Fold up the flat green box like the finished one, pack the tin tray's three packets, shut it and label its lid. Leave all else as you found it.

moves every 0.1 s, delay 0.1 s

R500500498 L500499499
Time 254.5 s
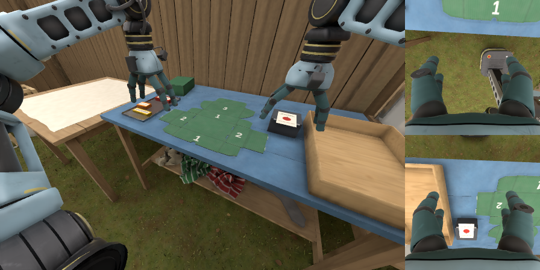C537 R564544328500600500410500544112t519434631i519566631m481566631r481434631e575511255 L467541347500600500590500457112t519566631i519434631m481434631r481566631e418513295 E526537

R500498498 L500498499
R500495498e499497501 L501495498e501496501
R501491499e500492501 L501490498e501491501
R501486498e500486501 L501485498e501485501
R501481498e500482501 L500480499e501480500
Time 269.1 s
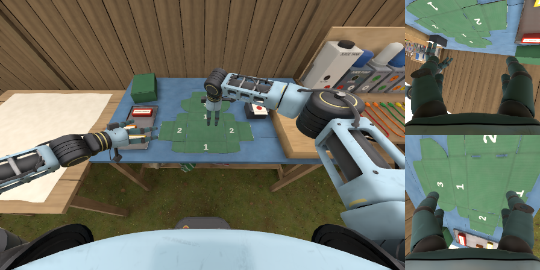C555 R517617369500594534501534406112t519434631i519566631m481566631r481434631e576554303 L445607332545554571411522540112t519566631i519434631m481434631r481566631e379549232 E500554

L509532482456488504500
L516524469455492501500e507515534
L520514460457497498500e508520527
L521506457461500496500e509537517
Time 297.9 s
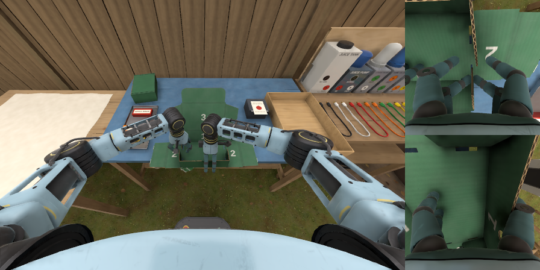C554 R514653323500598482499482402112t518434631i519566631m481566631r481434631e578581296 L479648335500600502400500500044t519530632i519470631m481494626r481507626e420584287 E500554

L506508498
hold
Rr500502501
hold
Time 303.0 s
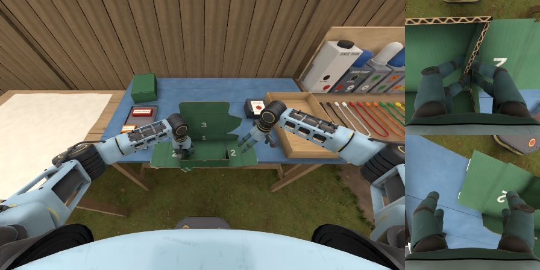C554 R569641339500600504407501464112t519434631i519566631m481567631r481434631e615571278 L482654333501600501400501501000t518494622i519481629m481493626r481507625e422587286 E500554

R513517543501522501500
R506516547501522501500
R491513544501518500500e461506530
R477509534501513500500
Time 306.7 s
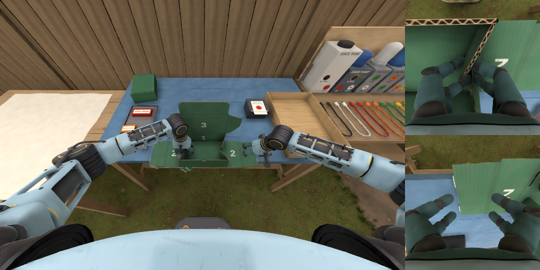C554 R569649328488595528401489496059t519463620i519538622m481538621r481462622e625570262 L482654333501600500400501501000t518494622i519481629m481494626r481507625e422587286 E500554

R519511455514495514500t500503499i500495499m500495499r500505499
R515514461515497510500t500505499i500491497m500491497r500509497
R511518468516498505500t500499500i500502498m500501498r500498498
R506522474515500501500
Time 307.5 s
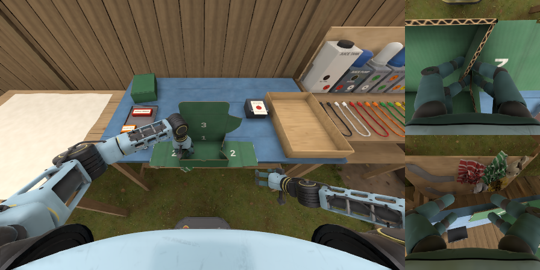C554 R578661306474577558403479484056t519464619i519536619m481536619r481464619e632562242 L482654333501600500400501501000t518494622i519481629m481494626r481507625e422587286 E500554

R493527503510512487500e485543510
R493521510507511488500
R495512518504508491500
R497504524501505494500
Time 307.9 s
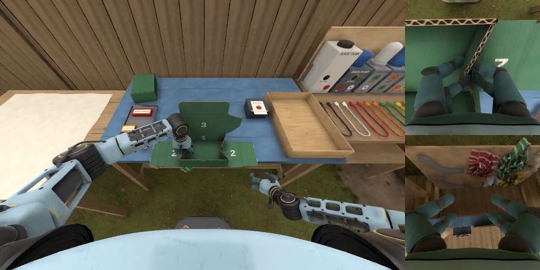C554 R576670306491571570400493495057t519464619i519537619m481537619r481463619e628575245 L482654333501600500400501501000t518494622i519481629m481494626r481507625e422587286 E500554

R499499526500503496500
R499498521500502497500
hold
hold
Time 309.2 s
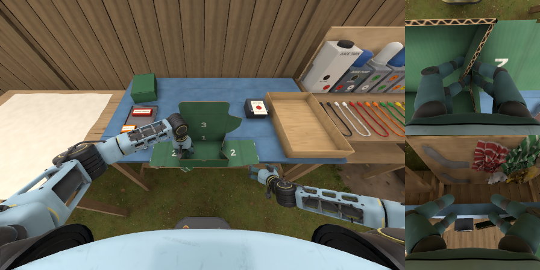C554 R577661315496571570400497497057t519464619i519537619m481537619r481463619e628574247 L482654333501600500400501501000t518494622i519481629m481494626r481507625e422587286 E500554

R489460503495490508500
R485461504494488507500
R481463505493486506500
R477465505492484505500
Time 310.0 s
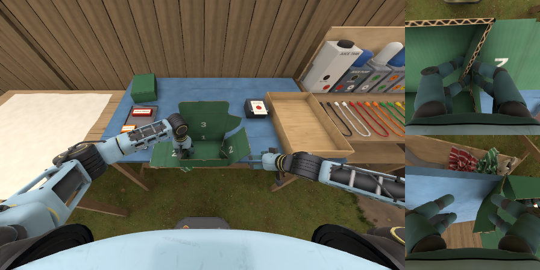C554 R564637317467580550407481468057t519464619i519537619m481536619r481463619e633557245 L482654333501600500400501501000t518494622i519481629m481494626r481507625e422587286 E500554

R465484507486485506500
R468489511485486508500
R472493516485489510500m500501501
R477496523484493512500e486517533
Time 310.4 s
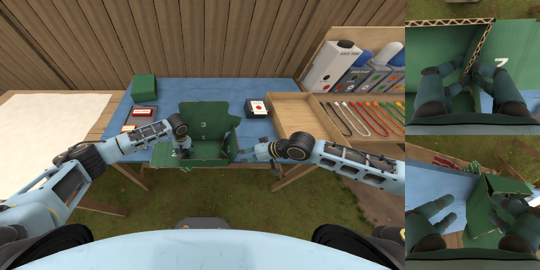C554 R553632319454584529416468457057t519464619i519537619m481536619r481463619e631562252 L482654333501600500400501501000t518494622i519481629m481494626r481507625e422587286 E500554

R483498529484498512500
R487499530485505510500
R490500526485510508500
R488500519485513505500
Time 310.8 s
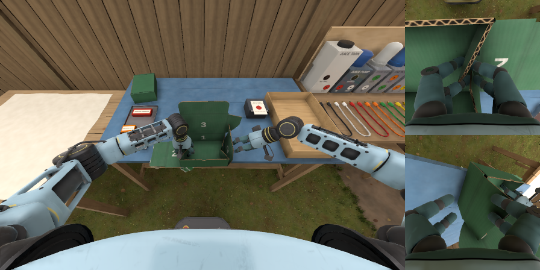C554 R547631328442581512421450464057t519464619i519537619m481536619r481463619e625568263 L482654333501600500400501501000t518494622i519481629m481494626r481507625e422587286 E500554

R486501514485514503500m500502500
R480501508485515500500
R476503504485514498500
R475506502488510497500m500503500 L499506499
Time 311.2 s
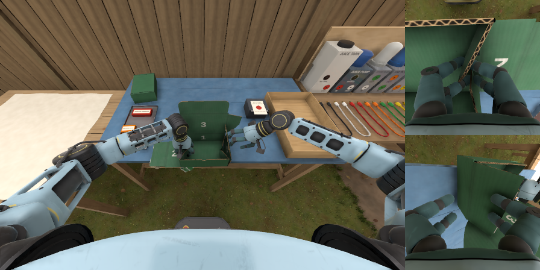C554 R542631333442581507419442488056t519464619i519536618m481536619r481463619e621571270 L482654333501600500400501501000t518494622i519480629m481494625r481507625e422587286 E500554

R477511501491505497500 L499505499
R480516501494502496500i500503501 L499503499
R482518501496501494500 L499501499
R485521501498500492500i500503501m500501500 L500500499
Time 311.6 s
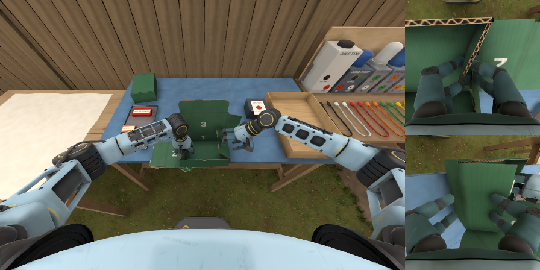C554 R534635333445583501417445499056t519464619i519536618m481537619r481463619e615574275 L482653333501600500400501501000t518494622i519480629m481494626r481507625e422587286 E500554

R488521500500500491500i500502502m500499500 L500499499
R493515499500500493500
hold
R499502499 L501500499
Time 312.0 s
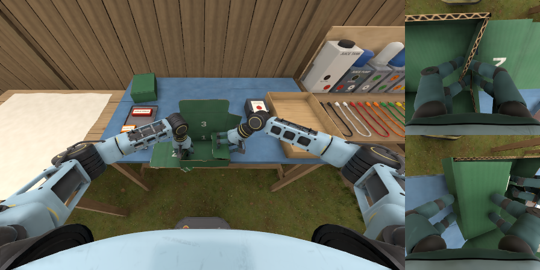C555 R531641333452588500412452500057t519464619i519537619m481537619r481463619e610577279 L482653332500600500400500501000t518494622i519480629m481494626r481508626e422586285 E500554

hold
hold
R498505499500500493500
R496510499500500486500i500500499
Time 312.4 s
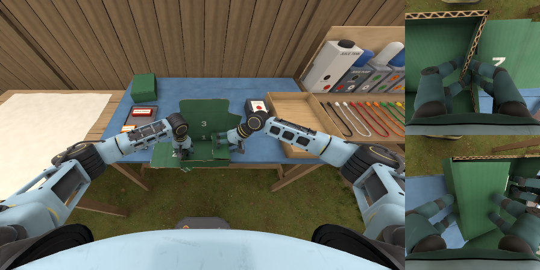C555 R531642333453588500412453500058t519464619i519538620m481537619r481463619e610577280 L482653332500600500400500501000t518494622i519480629m481494626r481508626e422586285 E500554

R494513499500500481500e479497520
R494512500501500481500i500499499e477496521
R495508500501500486500
R497505500
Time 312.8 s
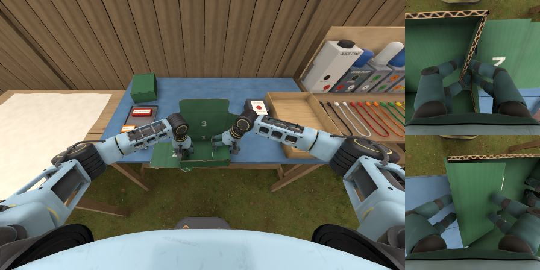C555 R530646333472596500404472500058t519463619i519537619m481536619r481463619e604576285 L482653332500600500400500501000t518494622i519480629m481494626r481508626e422586285 E500554

hold
Rm500501500
Rr500501500
Ri500492494
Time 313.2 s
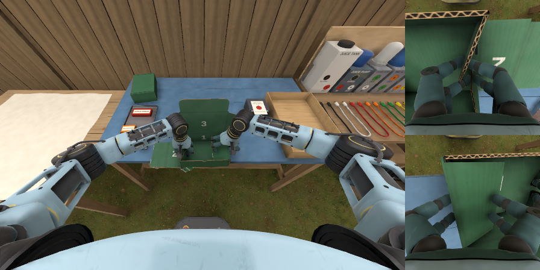C555 R530646333476597501403476500058t519462619i519537619m481536619r481463619e602576287 L482653332500600500400500501000t518494622i519480629m481494626r481508626e422586285 E500554

R498505499500500496500t500506499i500492499m500492499r500508499
R498508499500500493500i500494500 L501502499
R499511499500500492500i500499502
R500512499500500494500i500500501m500496499r500506499 L500502499
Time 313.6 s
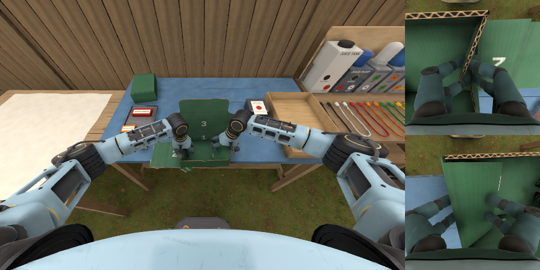C555 R530648333481598500402481500050t519464618i519531617m481532618r481465618e600576288 L481653332500600500400500501000t518494622i519480629m481494626r481508626e422587285 E500554

R500513499500500495500t500505499i500499500m500497499r500506499 L500502499
R501513499500500495500i500497500m500497499r500507499
R501512499500500495500t500505500i500496500m500497500r500507499
R502511499500500495500t500506498i500494497m500495498r500509497
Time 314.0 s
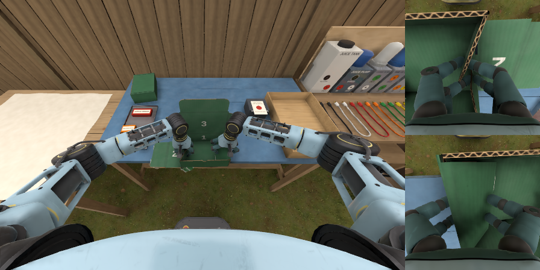C555 R531652333488599501401488500046t519468618i519529618m481529617r481469618e597577289 L482653332500600500400500501000t518494622i519480629m481494626r481508626e422587285 E500554

R502510499500500495500t500506497i500494496m500494497r500509496
R503510499500500495500t500506497i500494497m500494497r500509496
R503510499500500496500t500506497i500494497m500493497r500508496
R502509499500500496500t500506496i500494496m500493496r500508495
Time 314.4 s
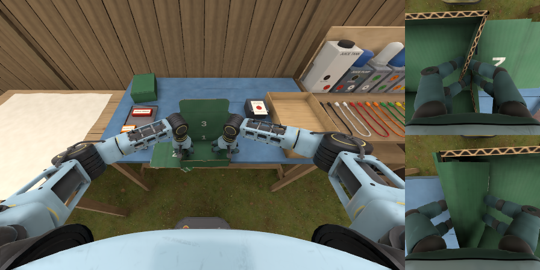C555 R532655333494600501400494500035t519473615i519524614m481524614r481475614e595577290 L482653332500600500400500501000t518494622i519480629m481494626r481508626e422587285 E500554

R503508499500500496500t500505496i500494495m500494496r500508495
R503507498500500495500t500508492i500492492m500492492r500510491
R503506498t500508492i500492491m500492491r500510491
R503504498t500512493i500488492m500487492r500514492
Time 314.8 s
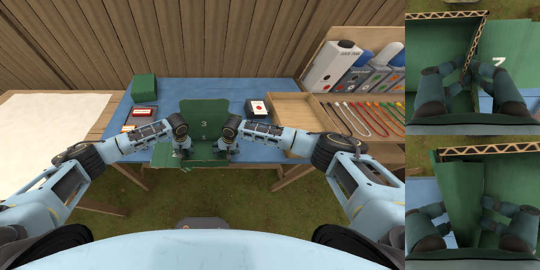C555 R534657333499600501400499500023t519479609i519518609m481519609r481480609e594578290 L482653332500600500400500501000t518494622i519480629m481494626r481508626e422587285 E500554

Rm500488493r500513493
R502501499m500488494r500513494
hold
R500500499t500507496i500492495m500491495r500510494
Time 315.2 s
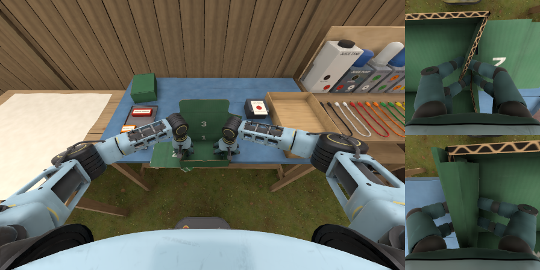C555 R535658333500600501400500500012t519485607i519512606m481513606r481486606e594578290 L482653332500600500400500501000t518494622i519480629m481494626r481508626e422587285 E500554

hold
Rm500493496r500508495
Rr500508495
Rt500508495i500492496m500491495r500512494
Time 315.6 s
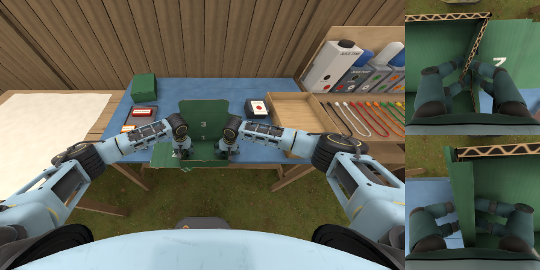C555 R536658333500600501400500500005t519487606i519509604m481509605r481489605e594578290 L481653332500600500400500501000t518494622i519480629m481494626r481508626e422587285 E500554

Rt500509495
Rt500506496i500494497m500493496r500509495
R498499499t500501499i500498498m500497498r500503498
R499501499t500498500i500501499m500501499r500499499
R499503499t500499500
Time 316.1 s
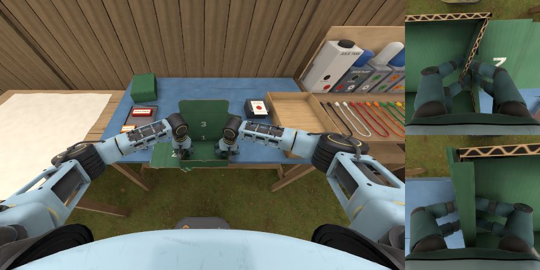C555 R536658333500600501400500500004t519488606i519508605m481509606r481489606e594578290 L481653332500600500400500501000t518494622i519480629m481494626r481508626e422587285 E500554

R500505499m500500499
R500507499
R500508499
R499509499
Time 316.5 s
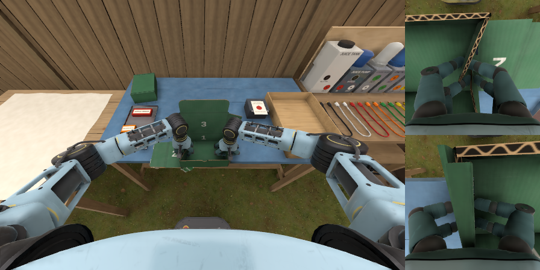C555 R536659333500600501400500500007t519486606i519509604m481510605r481488605e594579290 L482653332500600500400500501000t518494622i519480629m481494626r481508626e422587285 E500554

R499510499
hold
R500509499499500500500t500501499m500499500
Ri500499500
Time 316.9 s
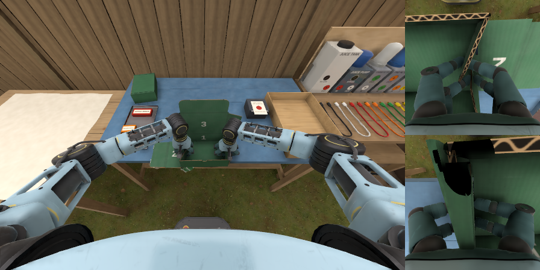C554 R536660334500600501400500500007t519486606i519509604m481510605r481487605e593579291 L482653333500600500400500501000t518494622i519480629m481494626r481508626e422587286 E500554

Rr500502500
hold
hold
Rt500502499 Lt500492495i500515497m500505499r500494499
Lt500518510i500493505m500482508r500517508
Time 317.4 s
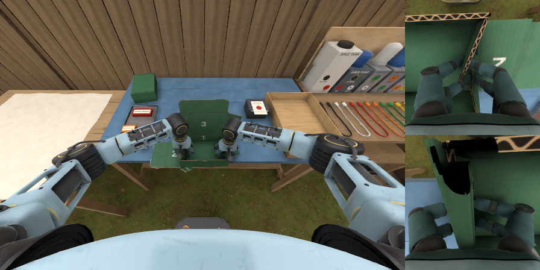C554 R536660334500600501400500500007t519486606i519509604m481510605r481488605e593579291 L482653333500600500400500501000t518494622i519480629m481494626r481508626e422587286 E500554

Lt501548514i500469506m500459509r500540509
Rr500503500 Lt501567508i500459502m500448505r500551505
Lt501552501i500460498m500453499r500546499
Lt500532495
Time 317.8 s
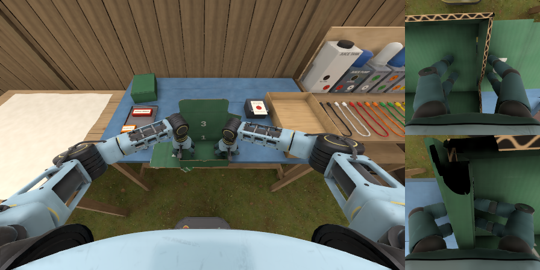C554 R535660334500600501400500500006t519486606i519509604m481510605r481488605e593579291 L482653333500600500400500500077t519546636i519452635m481455635r481545635e422587286 E500554

hold
Rt500502499i500500499r500502499 Lt500506498
Rm500499499 Lm500498499
hold
Lt500498500i500502500m500502500r500498500
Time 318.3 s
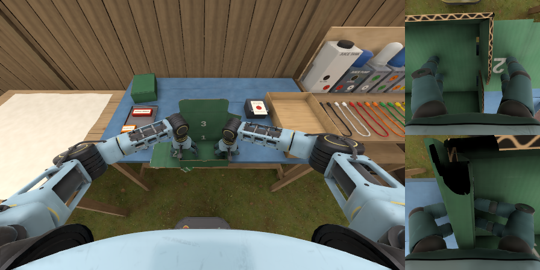C554 R536660334500600501400500500006t519487606i519509604m481510605r481488605e593579291 L482653333500600500400500500112t519566631i519435631m481434631r481565632e422587286 E500554

L497486499t500488500i500511500m500512500r500489500
Ri500499500 L494467497500499500500i500511500
L488454494501499500500t500489499i500511499m500510499r500490499
Rm500498500 L483453492502499500500t500490499i500510499m500510499r500491499
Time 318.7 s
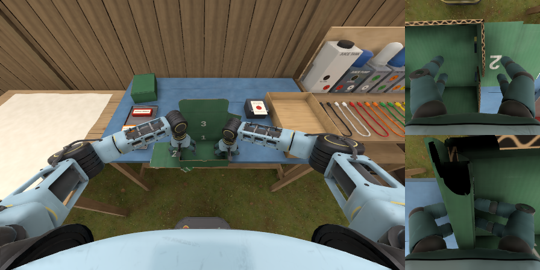C554 R536660334500600501400500500006t519487606i519509604m481510605r481488605e593579291 L481647332500600501400500500095t519555632i519444632m481444632r481556632e420585286 E500554

L474464489505499501500t500489498i500511500m500510500r500490500
Rr500503499 L464477485509499500500t500488491i500512493m500512494r500489495
Rm500498499 L455489481513499500500t500490491i500512488m500512489r500488490
L451497478515500499500t500494491i500506491m500506493r500492491e448483458
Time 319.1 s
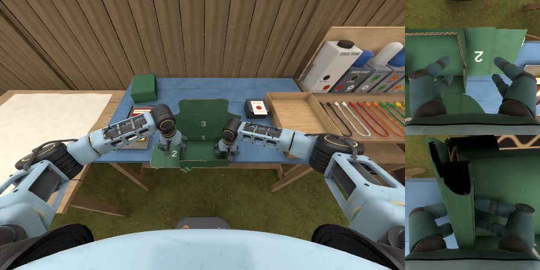C554 R535660334500600501400500500006t519487606i519509604m481510605r481488605e593579291 L471635328500600509400500499068t519541626i519457629m481456629r481545630e410581282 E500554

L452506477514501497500t500497494i500505492m500505491r500494491
L454514477513503493500t500497499i500504500m500505500r500495500
L458522477512504489500t500499499i500501499m500500498r500501499
L461527477512505486500i500500498m500500498r500500498
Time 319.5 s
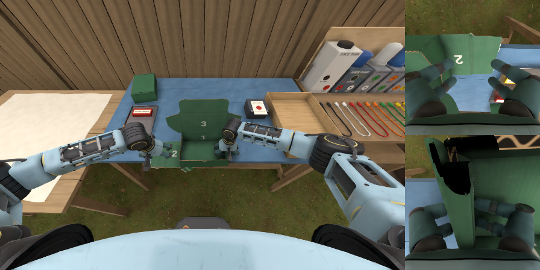C554 R536660334500600501400500500006t519487606i519509604m481510605r481488605e593579291 L455637320505596527400505501056t519536620i519464621m481463622r481537622e392574266 E500554

L464531477511506484500m500500497
L466531477511506483500i500500498r500499497
L470531478513505487500
L476531479516503491500
